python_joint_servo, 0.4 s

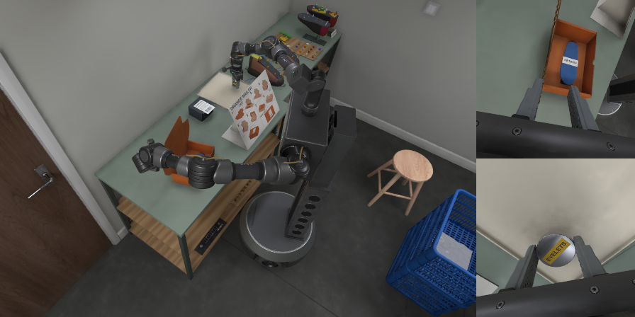R joints 93 59 -124 59 -63 17 -125, 497 -644 46, 0 0 -100, 62 -78 0, 50. L joints 107 29 -125 59 -46 62 -130, 653 235 250, -10 -64 -76, -99 4 10, 36. Torso joints 744. Base. Camera 195 1020 1443, 8 -59 -80, -97 -22 6
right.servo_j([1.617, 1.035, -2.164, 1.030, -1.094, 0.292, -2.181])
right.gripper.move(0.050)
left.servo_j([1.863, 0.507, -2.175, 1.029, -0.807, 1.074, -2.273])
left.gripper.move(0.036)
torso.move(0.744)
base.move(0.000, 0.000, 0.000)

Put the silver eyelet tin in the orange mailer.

right.servo_j([1.671, 1.048, -2.165, 1.052, -1.148, 0.285, -2.190])
right.gripper.move(0.045)
